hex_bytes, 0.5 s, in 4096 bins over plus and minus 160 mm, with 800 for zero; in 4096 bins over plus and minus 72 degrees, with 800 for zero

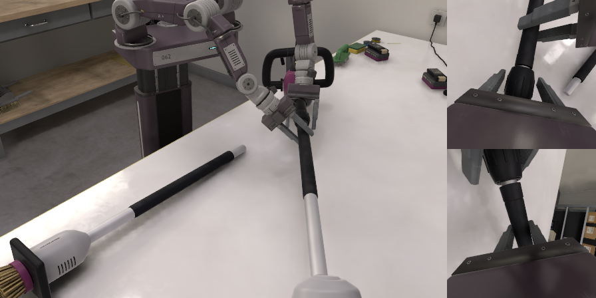R 278 728 1207, 75 63 -18, 64 -77 -1, 38. L 285 751 1324, -7 83 -56, -99 0 12, 81. Camera 1704, 1 54 84, 100 -1 0

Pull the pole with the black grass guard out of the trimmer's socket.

8027FC8027F97FD7FDFF0800801812809800807A08
